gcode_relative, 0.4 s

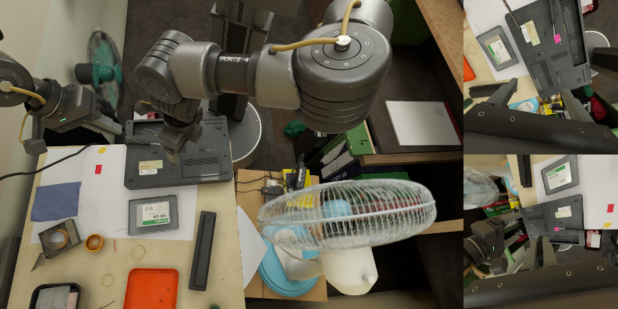R 507 -125 1018, -21 45 -87, 35 -79 -50, 10. L 451 14 935, 0 0 -100, -99 15 0, 89. Base. Camera 681 157 1529, -38 -3 -92, -32 94 10

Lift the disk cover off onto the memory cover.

T1 G91 G1 X2.7 Y13.0 Z-7.7 A2.9 B0.7 C0.5 S0.0
T2 G91 G1 X2.0 Y-2.0 Z20.4 A0.1 B0.2 C25.6 S92.3
